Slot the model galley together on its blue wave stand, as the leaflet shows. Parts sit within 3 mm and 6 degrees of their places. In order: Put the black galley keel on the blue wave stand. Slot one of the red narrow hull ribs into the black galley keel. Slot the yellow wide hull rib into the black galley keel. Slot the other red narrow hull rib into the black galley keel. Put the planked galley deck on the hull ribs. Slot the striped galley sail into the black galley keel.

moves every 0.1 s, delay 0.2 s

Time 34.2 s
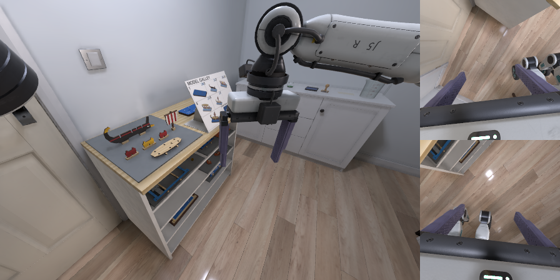C535 R527567318500600500599500510128e596512291 L369561279500600500599500511128e443505284

hold
R500498500 L500498500
R500494500e500494500 L500494500e500494500
R500488500e500487500 L500488500e500487500
R500482500e500482500 L500482500e500482500
R500478500e500480500 L500478500e500480500
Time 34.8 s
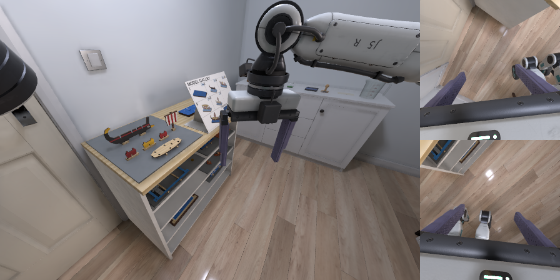C535 R527566318500600500599500510128e596512291 L369561279500600500599500511128e443506284

R500475500e499478500 L500475500e500478499
R500477500e499479500 L500477500e500479499
R500480500e500480500 L500480500e500480500
R500481500e500480500 L500481500e500480500
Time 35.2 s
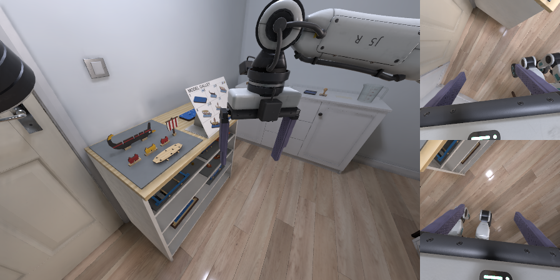C535 R527565318500600500599500510128e595512291 L369560279500600500599500510128e443506284

R500480500e500480500 L500480500e500480500
R500480500e500480500 L500480500e500480500
R500480500e500480500 L500480500e500480500
R500482500e500481500 L500482500e500481500
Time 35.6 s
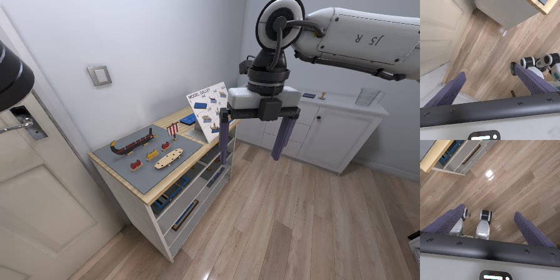C535 R527565318500600500599500510128e595512291 L369560279500600500599500511128e443506284

R500482500e500481500 L500482500e500481500
R500481500e500481500 L500481500e500481500
R500481500e500481500 L500481500e500481500
R500481500e500481500 L500481500e500481500
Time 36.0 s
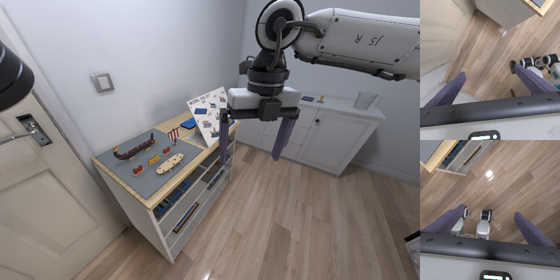C535 R527565318500600500599500510128e595512291 L369560279500600500599500511128e443506284

R500481500e500481500 L500481500e500481500
R500482500e500481500 L500482500e500482501
R500485500e501482501 L500485500e500483501
R500491500e501488501 L500491500e501487501
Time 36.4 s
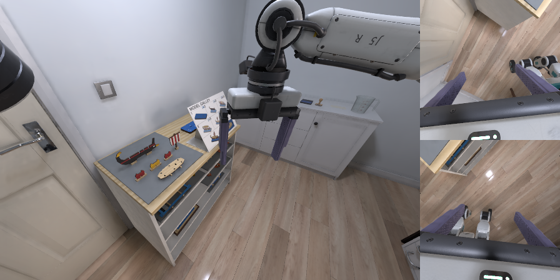C535 R526565318500600500599500510128e595512291 L369560279500600500599500511128e443506284

Re501495500
hold
hold
R500499500
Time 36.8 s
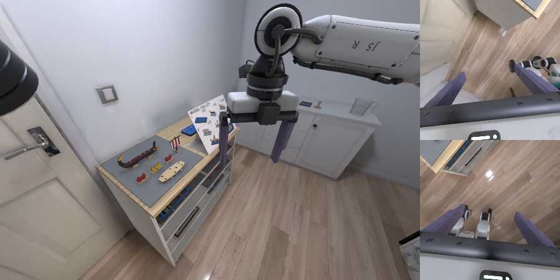C535 R527567318500600500599500510128e596512291 L369562279500600500599500511128e443505284

hold
hold
B505500496
B513500490
B522500484
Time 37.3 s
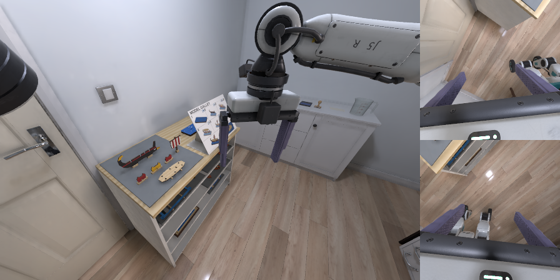C534 R527566318500600500599500510128e596511291 L369561279500600500599500511128e443505284

B530499478
B537499472
R501500501 L501500501 B543499467
B549498463
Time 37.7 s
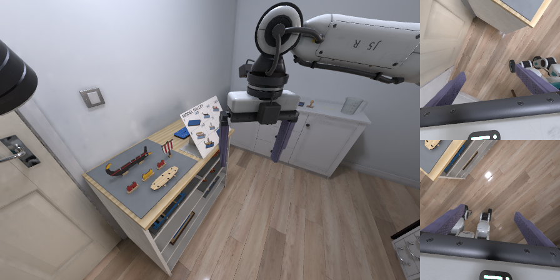C534 R527566318500600500599500510128e595511290 L369561279500600500599500511128e443505282

L500500502 B554498459
R501501501 B559498456
B563497453
B566497450
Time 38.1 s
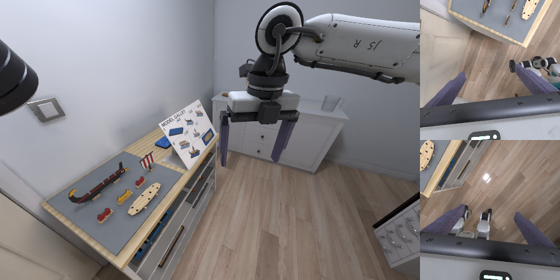C534 R527566318500600500599500510128e595511289 L369561279500600500599500511128e443505280

B567497448
B568497448
B568496448
L501500500 B568496449
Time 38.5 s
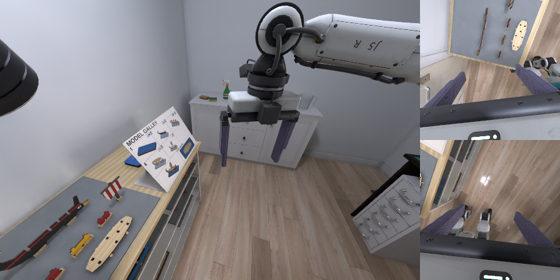C535 R527567318500600500599500510128e595512289 L369561279500600500599500511128e442505279

B566497450
B563498452
B559498455
B555498458
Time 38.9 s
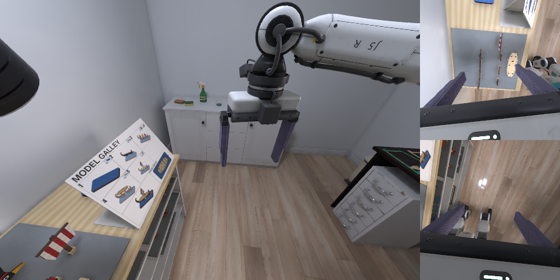C535 R527567318500600500599500510128e595511289 L369561279500600500599500511128e443505279

B550498462
B543498467
B536499472
L500499498 B530499478
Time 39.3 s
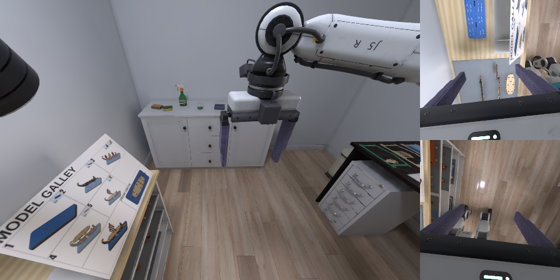C535 R527567318500600500599500510128e595511289 L369561279500600500599500511128e443505281

B522500483
R499500499 L499500498 B514500489
R499499498 B506500495
B501500502
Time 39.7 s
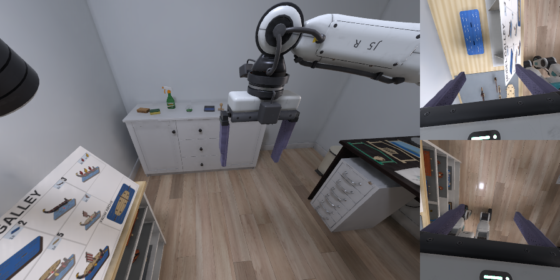C535 R527567318500600500599500510128e596511290 L369561279500600500599500510128e443505283

B500500507
B500500513
B500500518
B500500524
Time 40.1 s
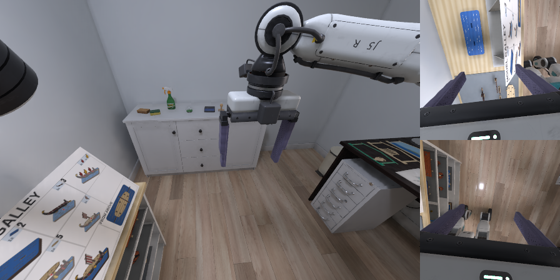C534 R527566318500600500599500510128e596512291 L369561279500600500599500511128e444505285

B501500529
B501500535
R499500501 L500500500 B500500540
B500500544
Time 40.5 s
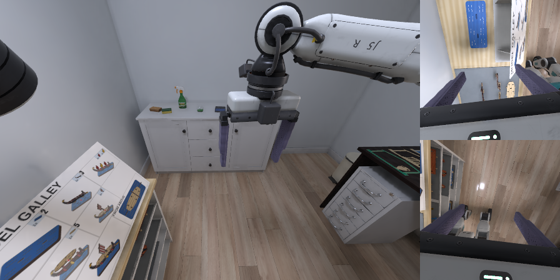C534 R527566318500600500599500510128e597511290 L369561279500600500599500511128e444505285

B500500549
L499500500 B500500554
L499500500 B500500558
B500500562
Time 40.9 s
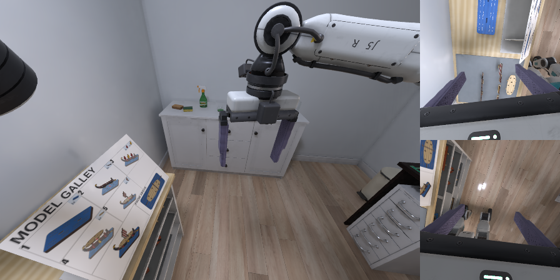C535 R526566318500600500599500510128e597511289 L369561279500600500599500511128e445505286

L500500499 B500500566
B500500569
R499500500 B500500572
B500500575
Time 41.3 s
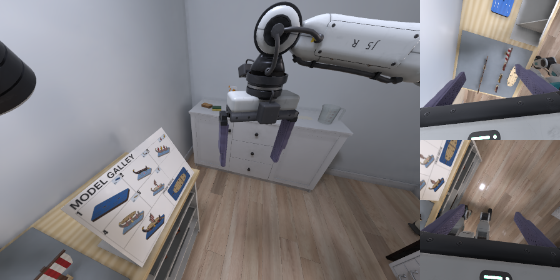C535 R526566318500600500599500510128e597511289 L369561279500600500599500511128e445505286

B500500577
B500500579
B500500581
B500500582
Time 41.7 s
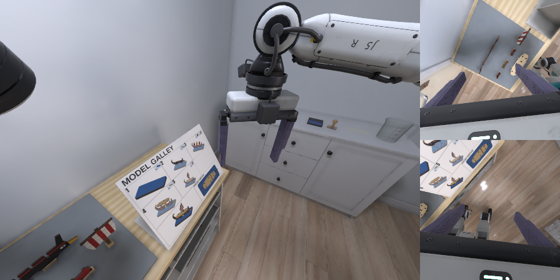C535 R526566318500600500599500510128e598511288 L369561279500600500599500511128e445505286

R500500500 B500500583
B500500583
B500500583
B500500583
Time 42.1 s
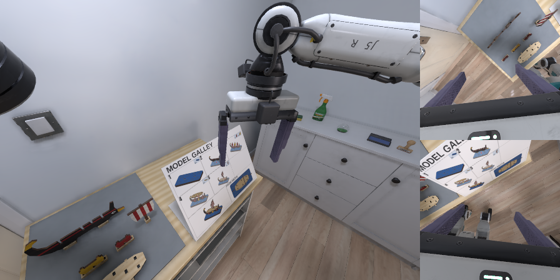C535 R526566318500600500599500510128e598511288 L369561279500600500599500511128e445505286

B500500583
B500500581
B500500579
B500500578
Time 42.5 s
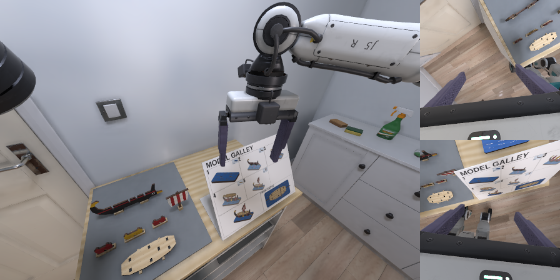C535 R526566318500600500599500510128e598511288 L369561279500600500599500511128e445505286

B500500576
B500500573
B500500570
B500500567
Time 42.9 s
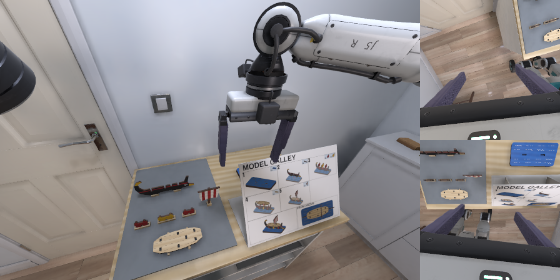C535 R526566318500600500599500510128e597511289 L369561279500600500599500511128e445505286

B500500563
B500500559
B500500556
R501500500 B500500551
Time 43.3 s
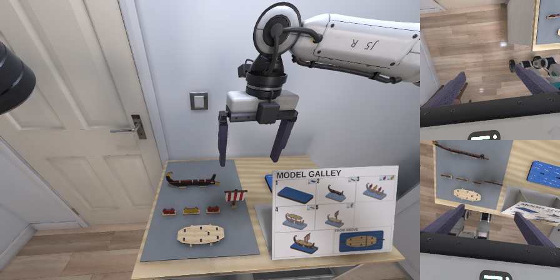C535 R526566318500600500599500510128e597511289 L369561279500600500599500511128e445505286

B500500546
B500500541
L501500501 B500500537
B500500531
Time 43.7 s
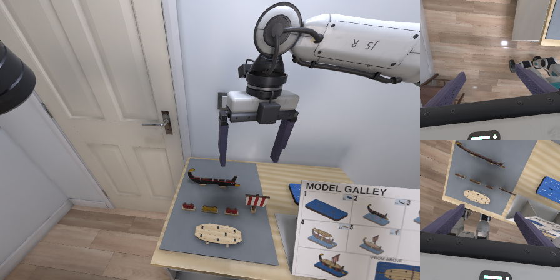C535 R526566318500600500599500510128e597511290 L369561279500600500599500511128e444505285

B500500526
B500500520
R501500500 B500500515
L500500501 B500500509
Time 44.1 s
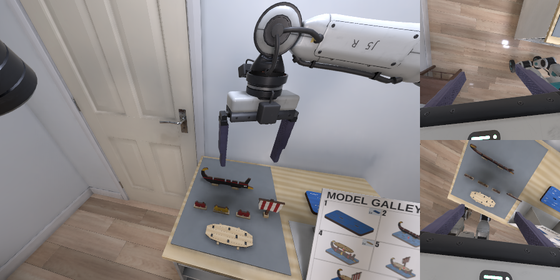C535 R526566318500600500599500510128e596511290 L369561279500600500599500511128e444505285

hold
hold
hold
hold
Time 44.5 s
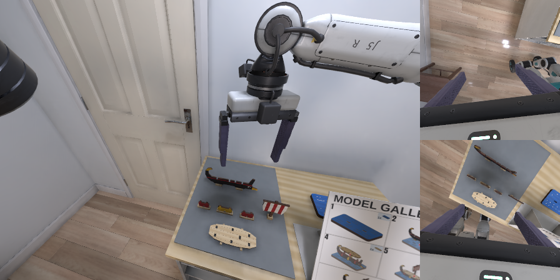C535 R527566318500600500599500510128e596511291 L369561279500600500599500511128e443505284

hold
R500504502500504500460
R501508505500509500460
R501511508500513500460
R501514510500517500500
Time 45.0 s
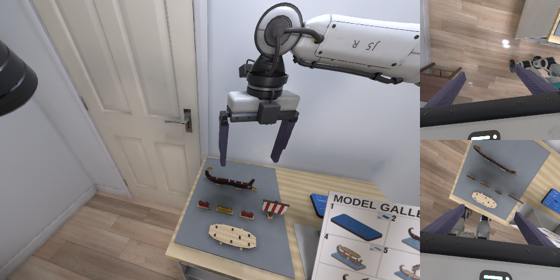C535 R527567318500600500600500508128e596512291 L369561279500600500599500511128e443505284

R502518512500518500460
R502520513500518500460
R502521513500519500460
R501521513501519500475
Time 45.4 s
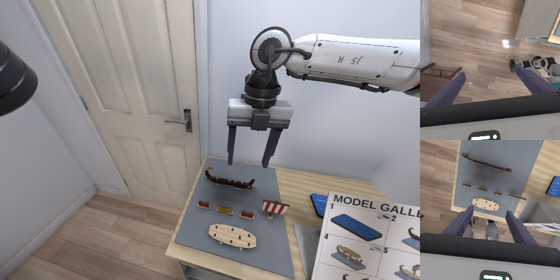C535 R527573323500600500599500484076e595514292 L369561279500600500599500511128e443505284

R501521513501518500500e498504503
R502521513500518500500
R502521513500518500500
R501521513501518500500
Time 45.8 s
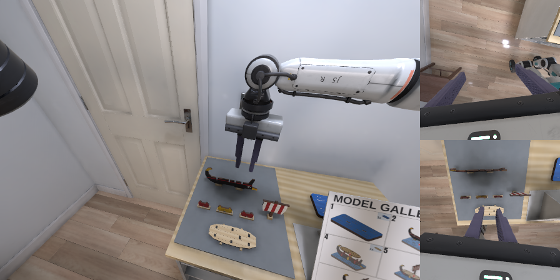C535 R528583328500600500590500456030e595517294 L369561279500600500599500511128e443505284

R501520513501519500500
R502520513500519501500
R502520514500518501500
R502521514501518500500
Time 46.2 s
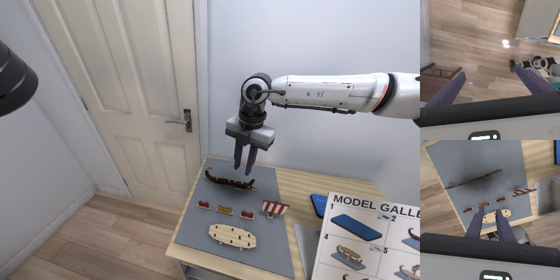C535 R529593334500600500573500432030e593521296 L369562279500600500599500511128e443505284

R502521514501518500500
R501520514500518500500
R501520514500519500500e493506504
R502520514501519500500e493506504
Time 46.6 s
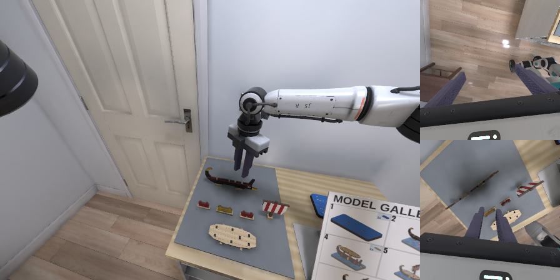C535 R530602340500600500551500414030e591525298 L369562279500600500599500511128e443505284

R502519514501518500500e494508504
R502520514500518500500e492509505
R502520515500518500500
R502520515501518500500
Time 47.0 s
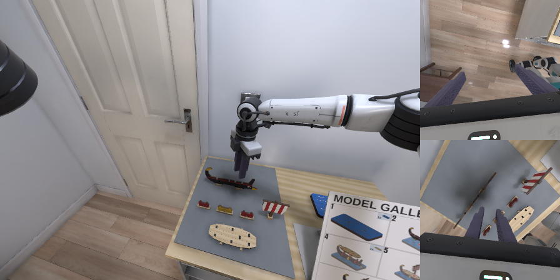C535 R530611347500600500524500403030e588528301 L369561279500600500599500511128e443505284

R502519515501519500500
R502517514500518500500
R501515512501516500500
R501513509501514500500
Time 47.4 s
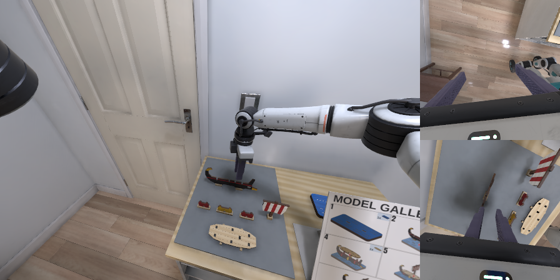C535 R531620353500600500495500400030e583533303 L369562279500600500599500511128e443505284

R501509505501510500500
R500506502500506500500
hold
hold
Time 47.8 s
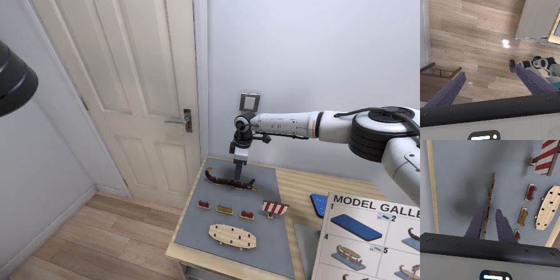C535 R532626357500600500474500403030e580537304 L369562279500600500599500511128e443505284

R500500500
hold
R499502500
R492508502500499500500
R486515504500498500500
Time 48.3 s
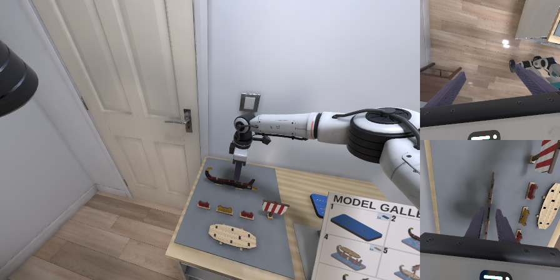C535 R532626358500600500472500404030e580537304 L369562279500600500599500511128e443505284

R483518505501498500500
R484518505501498500500
R491520503
R497522502
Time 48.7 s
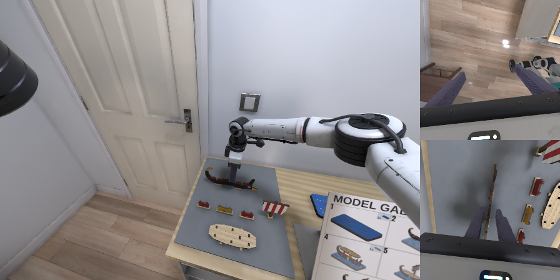C535 R527632359500600500474500403030e574541306 L369562279500600500599500511128e443505284

R500521501
R500518500
R500512500
R500506500
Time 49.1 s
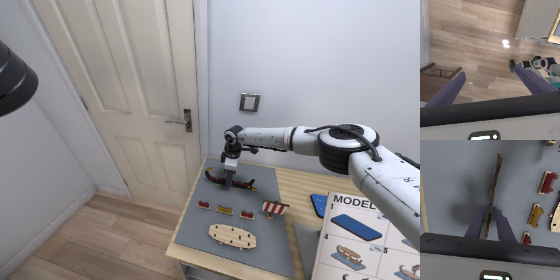C535 R524641360500600500476500403030e570547306 L369562279500600500599500511128e443505284

hold
hold
R500500500500500500470
hold
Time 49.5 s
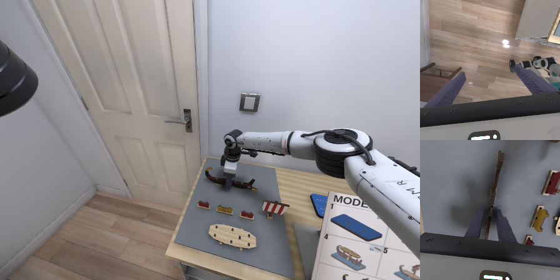C535 R524644360500600500476500403030e569549306 L369562279500600500599500511128e443505284

R500501500
hold
hold
hold
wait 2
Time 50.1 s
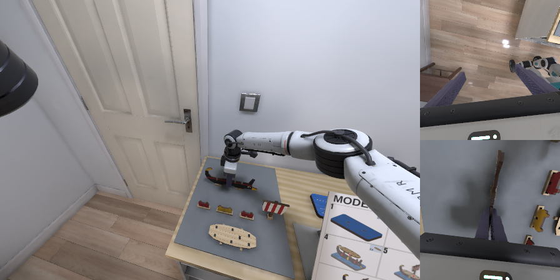C535 R524645360500600500476500403006e569550306 L369562279500600500599500511128e443505284

R500493500
R500486500
R500479500
R503475499
R516475496
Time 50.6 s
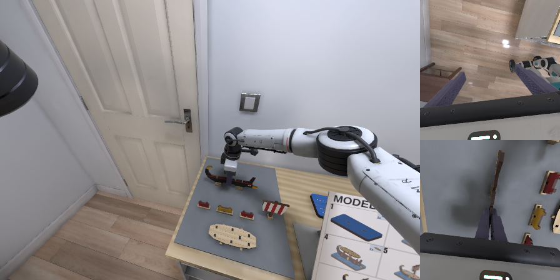C535 R524641360500600501476501403006e570548306 L369562279500600500599500511128e443505284

R532479492499500501500
R543485488498500501500e541484489
R550491487
R552495486498500500500
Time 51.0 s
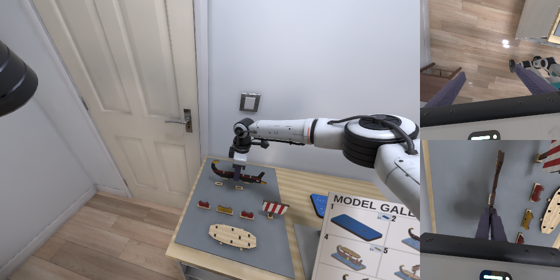C535 R534631358499600501476500403006e580541305 L369562279500600500599500511128e443505284

R553496486498501500500
R553497486498501500500
R552498486
R552498487498500500500
